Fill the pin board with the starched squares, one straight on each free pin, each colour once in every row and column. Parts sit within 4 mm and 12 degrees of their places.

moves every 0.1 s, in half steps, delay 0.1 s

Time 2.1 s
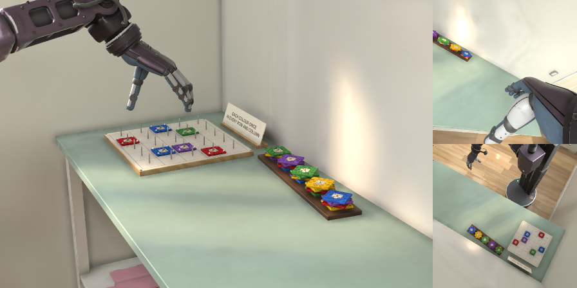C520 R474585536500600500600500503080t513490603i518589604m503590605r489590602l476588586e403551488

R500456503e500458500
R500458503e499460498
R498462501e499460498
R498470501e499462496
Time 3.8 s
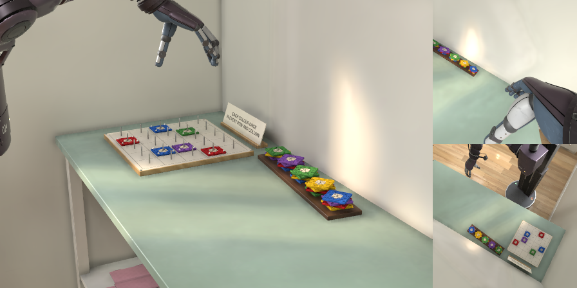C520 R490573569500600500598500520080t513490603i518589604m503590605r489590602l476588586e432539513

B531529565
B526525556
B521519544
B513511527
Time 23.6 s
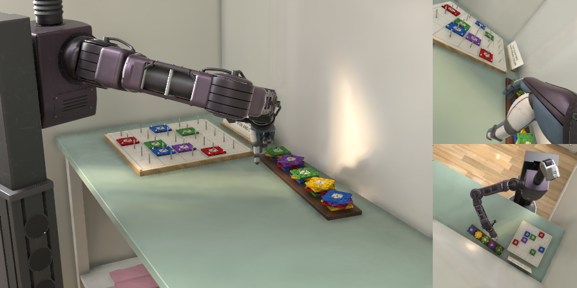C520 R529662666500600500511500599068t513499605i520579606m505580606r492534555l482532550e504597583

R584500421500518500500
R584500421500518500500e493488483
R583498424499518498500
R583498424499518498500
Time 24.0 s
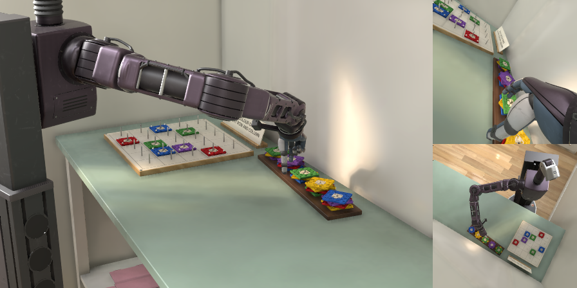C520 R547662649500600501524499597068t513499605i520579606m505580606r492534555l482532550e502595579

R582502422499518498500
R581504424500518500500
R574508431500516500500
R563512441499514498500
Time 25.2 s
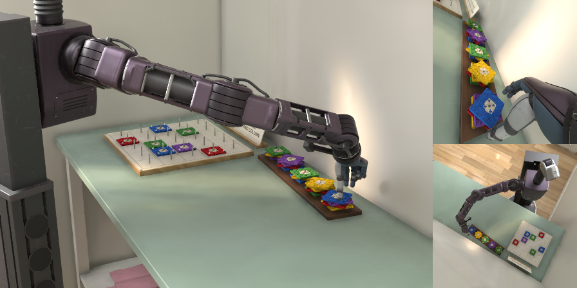C520 R574667623501600500543499590068t513499605i520579606m505580606r492534555l482532550e505602588

R498502501498504501500
R498506501500508500500
R498514501500506500500
R497520500
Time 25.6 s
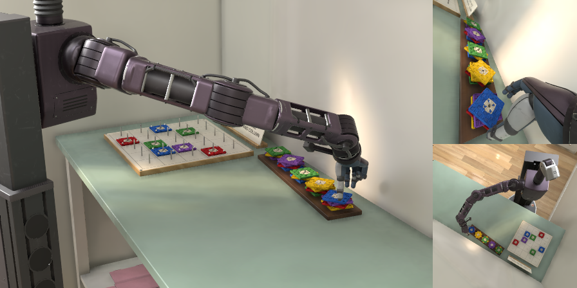C520 R575668623500600500546500589068t513499605i520579606m505580606r492534555l482532550e505603588

R498518501
R497512502
hold
hold
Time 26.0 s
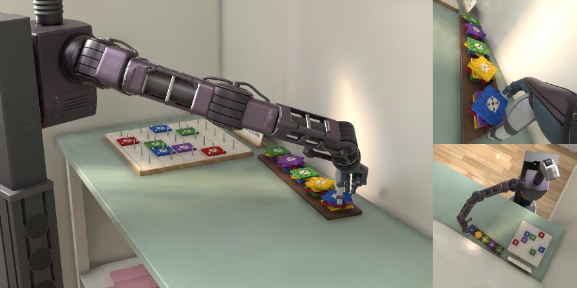C520 R575671623500600500547500588068t513499605i520579606m505580606r492534555l482532550e505604589

hold
Rt500505500i500497500m500495500
R498498501
hold
Rt500504500i500497500m500495500
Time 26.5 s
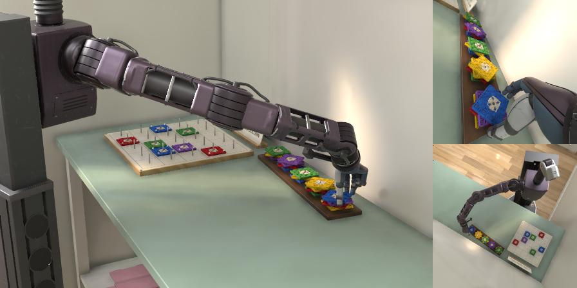C520 R575671623500600500547500588061t513503605i520577606m505576606r492534555l482532550e505604589

Rt500504500m500495500
Rt500504500i500497500m500495500
Rt500499500i500497500m500500499
hold
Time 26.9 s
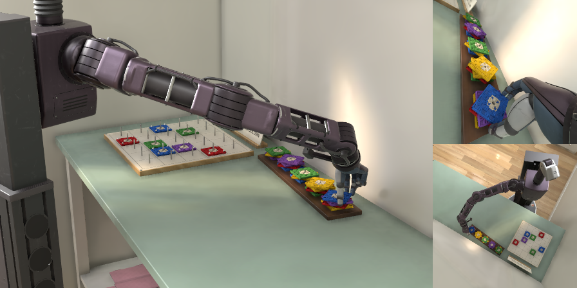C520 R575671623500600500547500588056t513505605i520574606m505573606r492534555l482532550e505604589

Ri500497500
hold
Rt500501500i500502500
Rt500506500i500500499m500498500r500500499
Rt500507500i500499499m500497500r500500497l501501498
Ri500498500
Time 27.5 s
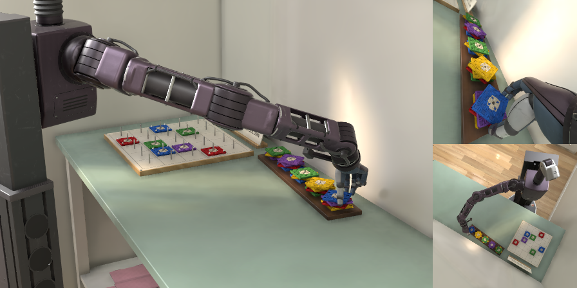C520 R575671623500600500547500588055t512505604i520573605m505573605r492534554l482533549e505604590

Rt500506500i500497500m500495500
Ri500496500r500500498l500500498
Rr500500498l500500498
R497494500t501507500
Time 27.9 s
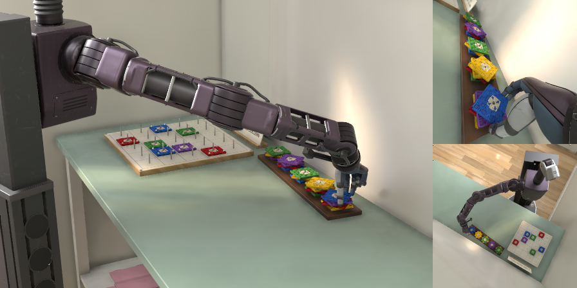C520 R575671623500600500547500588054t512505604i520572605m505572605r492534552l482533546e505604589

R497490500
R497482500i499498500r499501499l500501499
R497474502
R489472508500498500500
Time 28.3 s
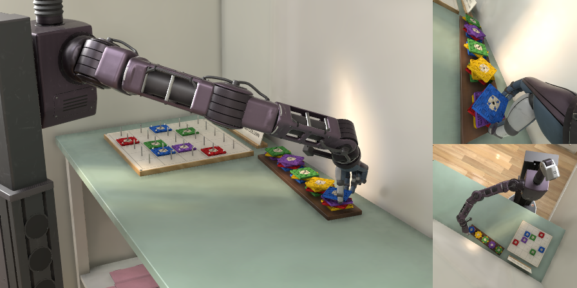C520 R575668623500600500547500588054t513505604i520572605m505572605r491534550l482534545e505603588

R469474519500494500500
R448474530500490500500
R427474542500486500500
R412480552500482500500
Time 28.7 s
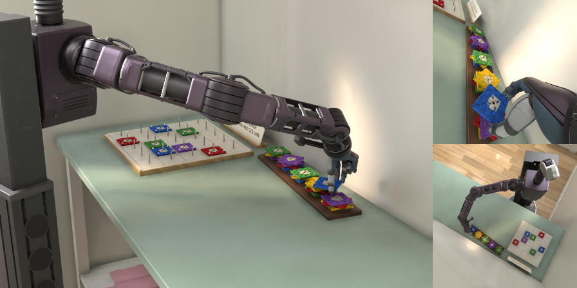C520 R565663628500600500541500591054t513505604i520572605m505572605r491534550l482534545e502597579

R403490561500478500500t499507500i500497500r500501499
R398498564501478502500
R394500565501478502500
R396500564501478502500
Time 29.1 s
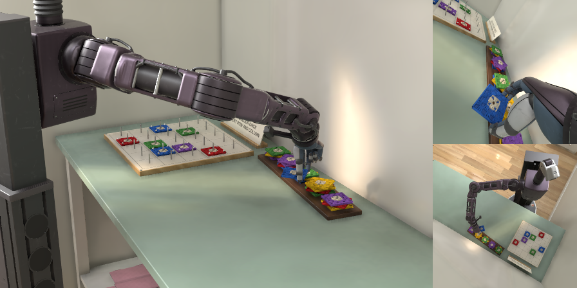C520 R545662641500600500527500596054t512505604i520572605m505572605r491535549l482534545e498594574

R397500563500478500500
R396500564500478500500e507498507
R396498564501478502500
R398498564501478502500
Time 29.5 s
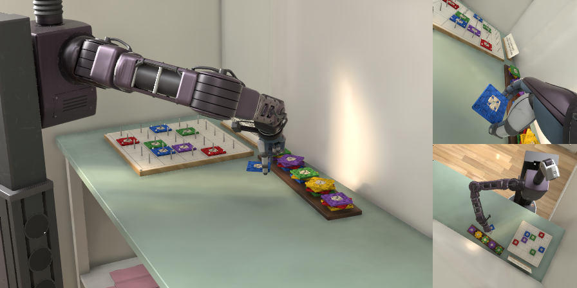C520 R524662654501600500511500599054t512505604i520572605m505572605r491535549l482534545e499594575

R396500564498478501500
R398500564500478500500
R398500564501478502500
R397500563501478502500
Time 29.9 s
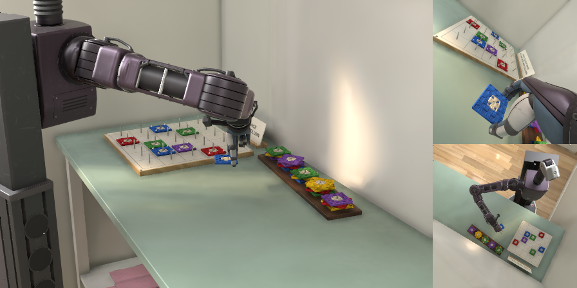C520 R503662668500600500495500600054t512505604i520572605m505572605r491535549l482534545e503598582

R397500563500478500500e524522562
R396500564500478500500
R397500563500478500500
R397500563500480500500
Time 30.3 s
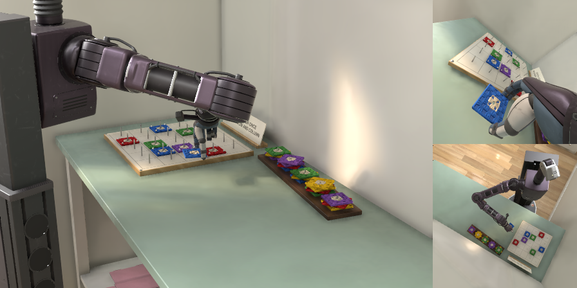C520 R482662681500600500480500598054t512505604i520572605m505572605r491535549l482534545e508604597

R397502563500478500500
R402506559500480500500
R412512552500482500500
R431514541501486502500e492524572
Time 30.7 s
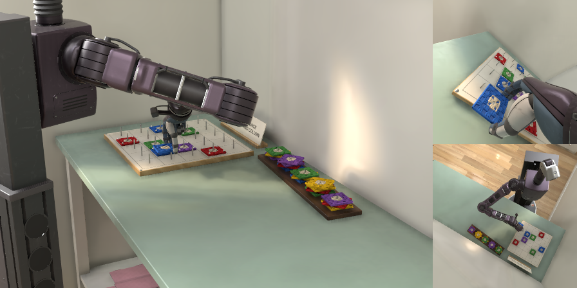C520 R463664693501600500466500594054t512505604i520572605m505572605r491535549l482534545e508612617

R449514531501488502500e492516555
R466512521500492500500
R480510509
R491506504
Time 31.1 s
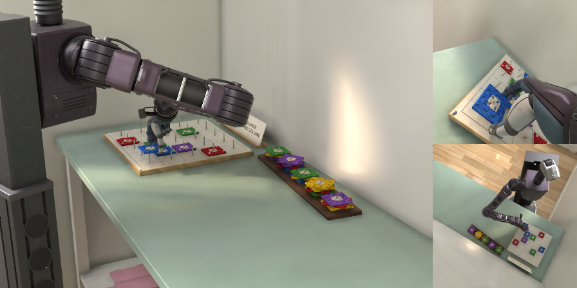C520 R455666698500600500460500592054t512505604i520572605m505572605r491535549l482534545e507615626

hold
R498502501
hold
hold
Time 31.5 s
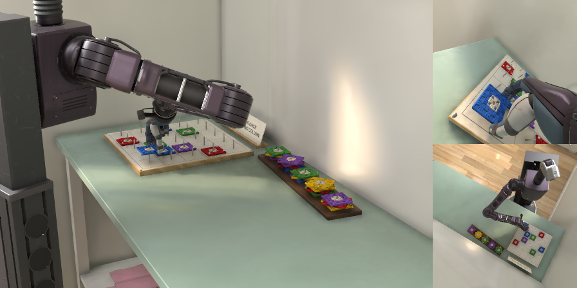C520 R455667698500600500460500592054t512505604i520572605m505572605r491535549l482534545e506616626

hold
R498502501500498500500
R497504502500496500500
R497506502500496500500
R498508501
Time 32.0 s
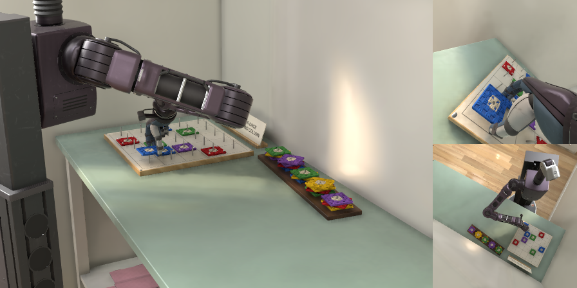C520 R455668699500600500458500591054t512505604i520572605m505572605r491535549l482534545e506616626

R497508500
R497508500
R497510500
R498510501
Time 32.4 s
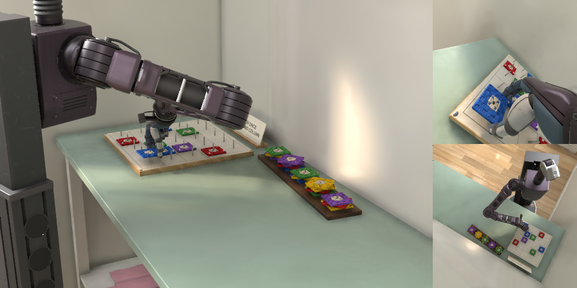C520 R454670699500600500458500591054t512505604i520572605m505572605r491535549l482534545e506617626

hold
hold
hold
R497506500
R497514500
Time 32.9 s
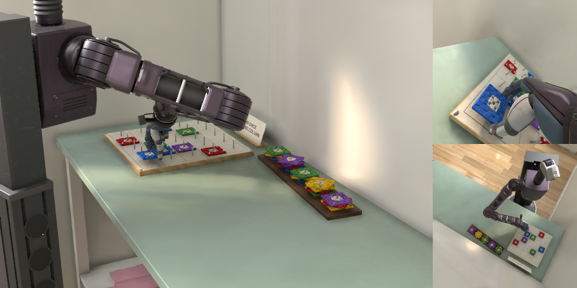C520 R455670699500600500458500591054t512505604i520572605m505572605r491535549l482534545e506618626

R498518501
R498518501
R497514500
R497508500
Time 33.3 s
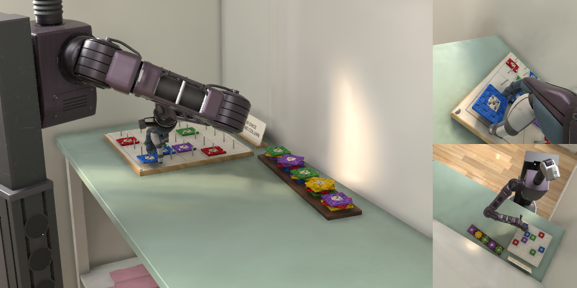C520 R455674699500600500458500591054t512505604i520572605m505572605r491535549l482534545e505620626

hold
hold
R498500501
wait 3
R498498501t500503500i500499500m500498500
R498496501t499500500i500499500m500499500
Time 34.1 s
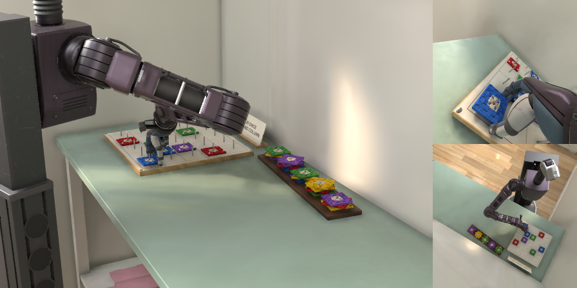C520 R455675699500600500458500591055t512505604i520572605m505572605r491535549l482534545e505620626

R497494500t500498500i500502500m500502500
R497490500t500496500i500505500m500505500
R498484501t500494500i500509500m500508500r500500501l500500501
R498478501t500496500i500506500m500506500r500500502
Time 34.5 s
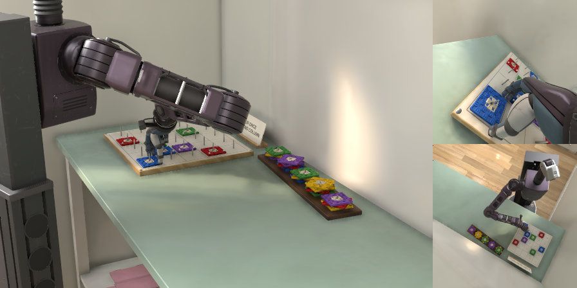C520 R454673699500600500458500591064t512501604i520577605m505577605r491535550l482534545e505619626

R498472501r500500503
R497466500l500500501
R498470501l500500501
R502478499r500500502l500500501
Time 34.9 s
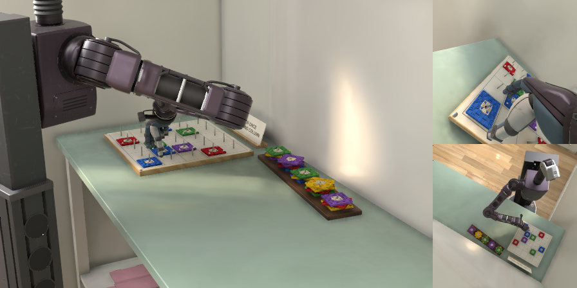C520 R454667699500600500458500591069t512498604i520580605m505580605r491535552l482534547e506616626

R516484498500508500500l500500501
R533484499500516500500l500500501
R554484496500524500500r500500501l500500501
R570486492500530500500
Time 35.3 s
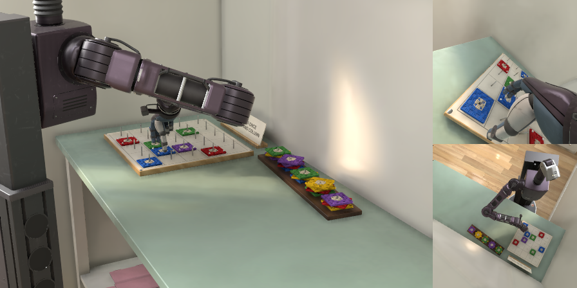C520 R461663698500600500468500595069t512498604i520580605m505580605r492535554l481534548e508613622

R584492490500534500500r500499501
R587496488500536500500l501500501
R588498487499538498500
R589500484499540498500e503480456
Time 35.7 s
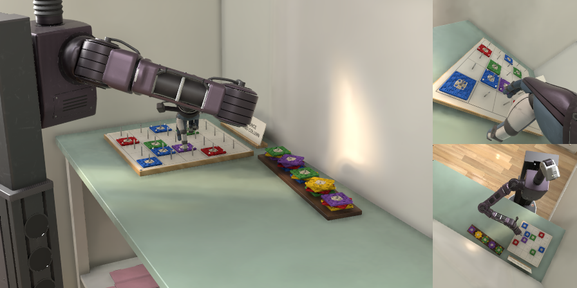C520 R479662695500600500493500600069t512498604i520580605m505580605r492534555l482534549e509610611

R588500482500540500500l500499501
R588498479502540499500
R587500478499538498500
R588500475499538498500
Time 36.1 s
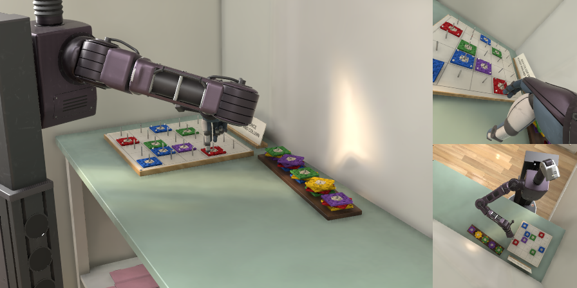C520 R498662691500600500521500598069t512498604i520580605m505580605r492534555l482533550e508607603

R585500474500538500500
R584498473502540499500
R581498470499538498500
R582500467499538498500
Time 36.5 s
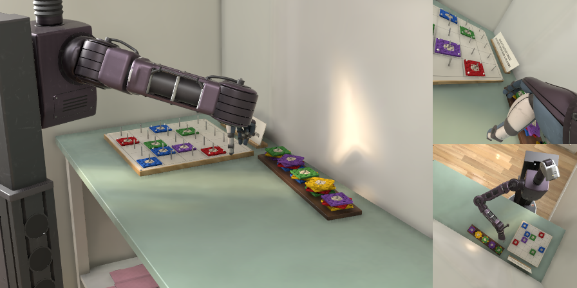C520 R516662685500600500548500588069t512498604i520580605m505580605r492534555l482533550e507606598

R583500466499540498500
R582498464500540500500
R582498460500538500500
R579500459500538497500e499488488
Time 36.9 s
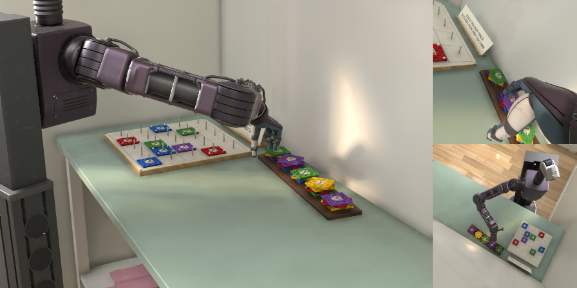C520 R534662677499600500570500571069t512498604i520580605m505580605r492534555l482533550e507604594

R578502457499538498500
R578502457499538498500
R570508458500536500500
R560512463500530500500
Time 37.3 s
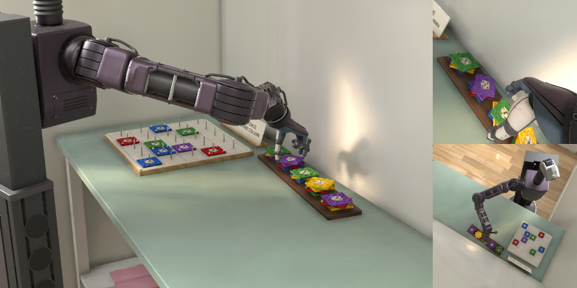C520 R550663667499600500587500549069t512498604i520580605m505580605r492534555l482533550e507603594

R544512472499522498500
R529512482500516497500
R516510488500510497500
R507508493
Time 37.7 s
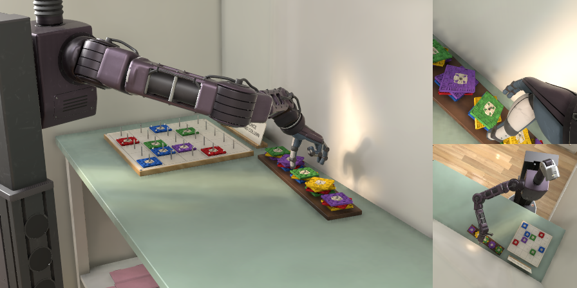C520 R557666663500600500593500538069t512498604i520580605m505580605r492534555l482533550e507605594

R500504497
hold
hold
R497508500500502500500
R497518500
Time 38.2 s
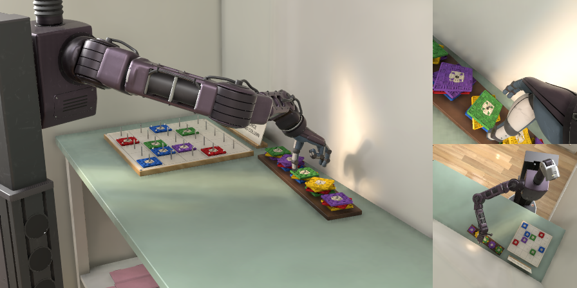C520 R558667662500600500593500538069t512498604i520580605m505580605r492534555l482533550e507605594

R497524500
R498524501
R498518501
R497510500
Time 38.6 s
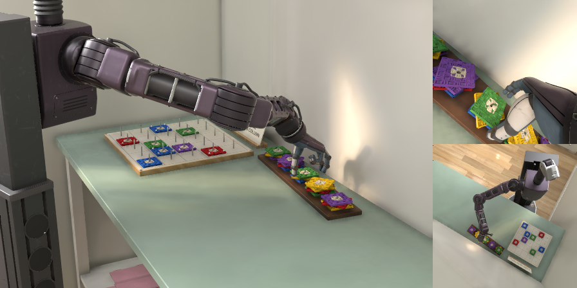C520 R558672662500600500593500537069t512498604i520580605m505580605r492534555l482533550e506607596

R497504500
hold
hold
R498498501
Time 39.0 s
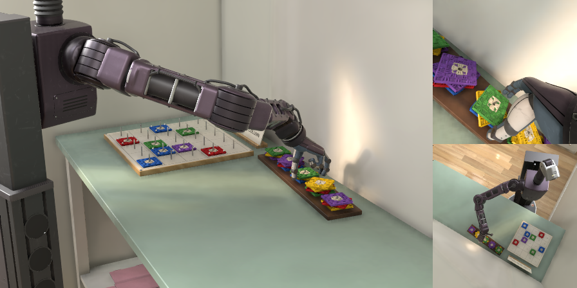C520 R558673662500600500593500537069t512498604i520580605m505580605r492534555l482533550e506608596

Rt501505500i500494500m500495500
hold
Rt500505500i500494500m500495500
Rt500505500i500494500m500495500
Rt500505500i500494500m500495500
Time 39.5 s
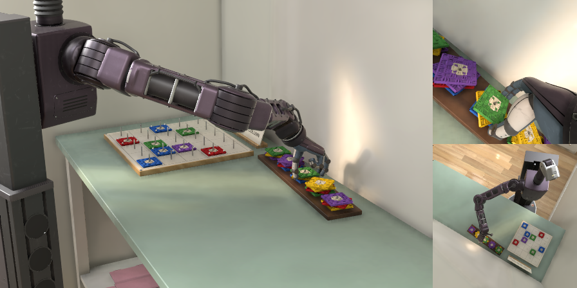C520 R558673662500600500593500537057t513504604i520573605m505574605r492534555l482533550e506608596

Rt500501500i500499500m500495500
Rt500504500i500498500m500499500
Rt500508500i500497500m500498500r500500498l501500498
hold
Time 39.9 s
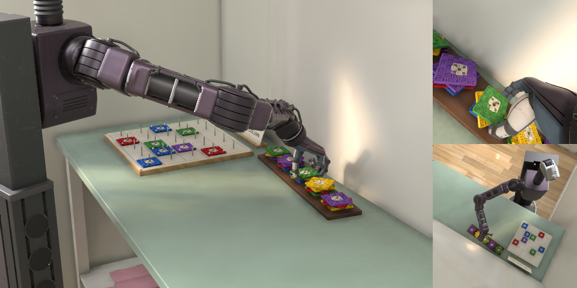C520 R558673662500600500593500537055t513505604i520572605m505573605r492534555l482533549e506608596

Ri500496500m500497499r500500497
Rl500500498
Rr500500498
Rr500500498l500500498
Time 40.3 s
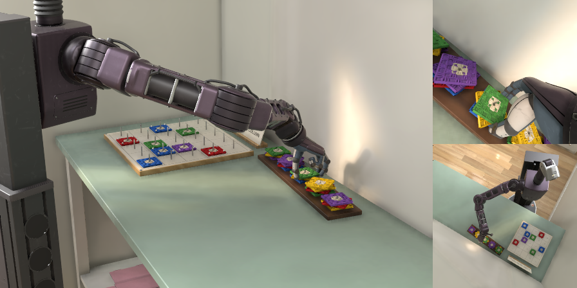C520 R558673662500600500593500537055t513505604i520572605m505573605r492534551l482533546e506608596

hold
R497492500
R497486500
R498478501
R498474501
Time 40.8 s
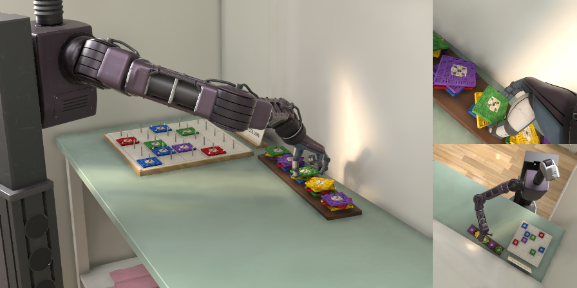C520 R558670662500600500593500537055t513505604i520572605m505573605r492534551l482533546e506607595

R497472500
R494476502500498500500
R481478508500492500500
R464480515500486500500
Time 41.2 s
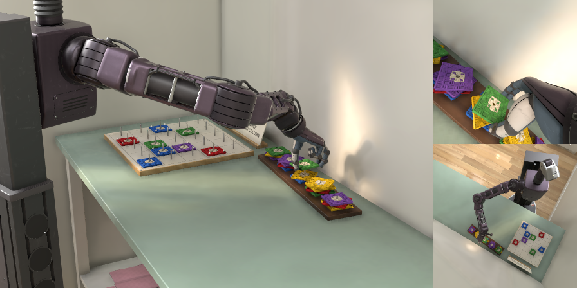C520 R556666662500600500592500539055t513505604i520572605m505573605r492534551l482533546e506605594

R442478526500478500500
R425480533500472500500
R414488538501466502500e500490493
R408496540500462503500
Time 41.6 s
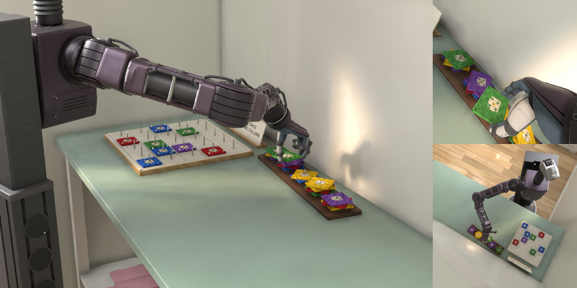C520 R543662669500600501583499556055t513505604i520572605m505573605r492534551l482533546e506603592

R405498542500462503500
R405500542501462502500
R407500541501462502500
R405500542501462502500
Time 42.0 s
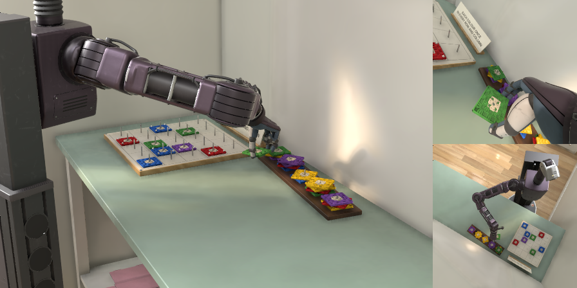C520 R523662678499600501564500577055t513505604i520572605m505573605r492534551l482533546e506604593

R405500542501464502500
R405500542500462500500
R408500543500462500500e507510537
R408498543500462503500e507508541
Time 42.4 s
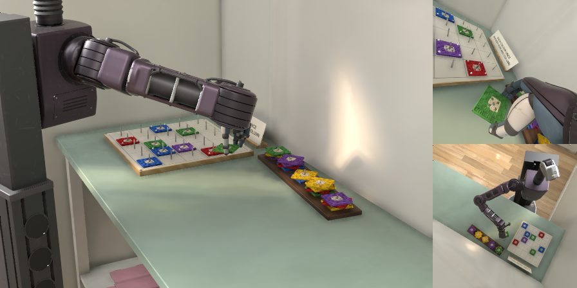C520 R504662687499600500541500591055t513505604i520572605m505573605r492534551l482533546e508607600

R405498542500462503500e506512547
R405500542501462502500e504514554
R405500542501462502500
R407500541500462503500
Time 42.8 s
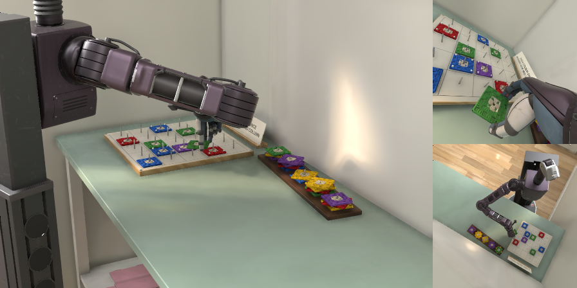C520 R485662696498600500515500599055t513505604i520572605m505573605r492534551l482533546e509610611

R405498542498462501500
R405498542500462500500
R407502541501464502500
R408506540501464502500
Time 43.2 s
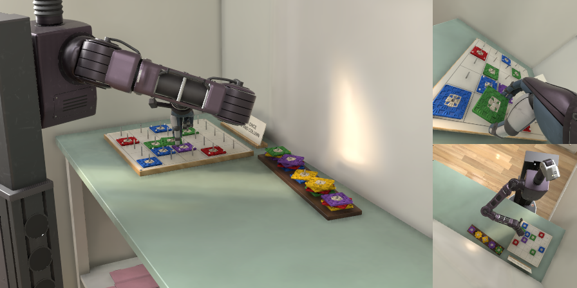C520 R465662705497600499488501599055t513505604i520572605m505573605r492534551l482533546e507614626

R416510537500466500500
R425512533500470500500
R442512526498478501500e484504550
R459512519500484503500
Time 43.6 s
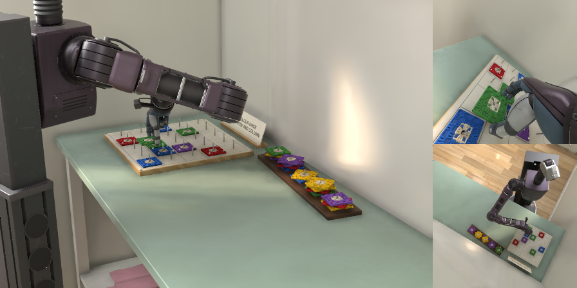C520 R450665712497600498467501594055t513505604i520572605m505573605r492534551l482533546e503616640

R478512511
R488510504500496500500
hold
R496502501
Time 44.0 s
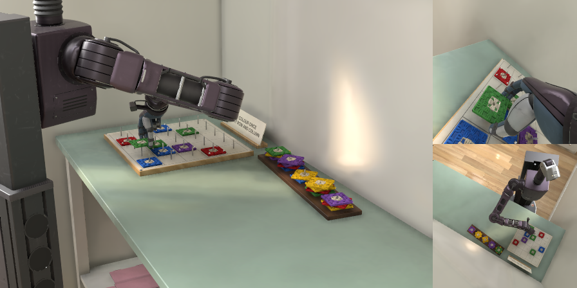C520 R447667713497600498462501593055t513505604i520572605m505573605r492534551l482533546e502617643

hold
hold
R498502501500502500500
R498504501500504500500
R498506501
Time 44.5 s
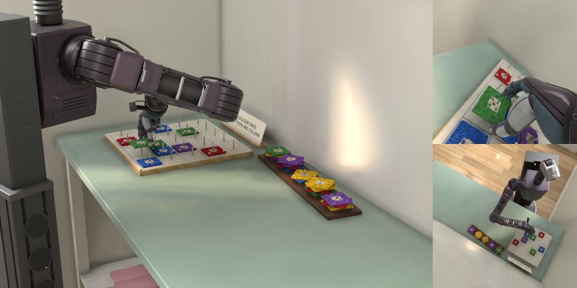C520 R447667713497600498463501593055t513505604i520572605m505573605r492534551l482533546e501618642

R498506501
R498508501
R497510500
R497510500
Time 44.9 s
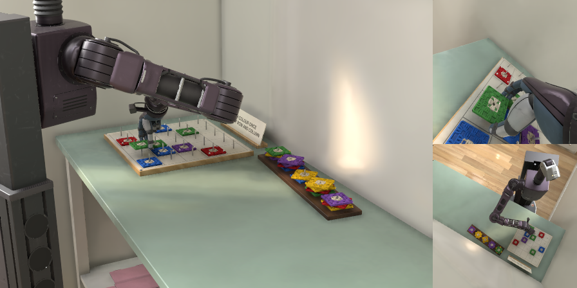C520 R447669713497600498464501593055t513505604i520572605m505573605r492534551l482533546e501619642

R498510501
hold
hold
hold
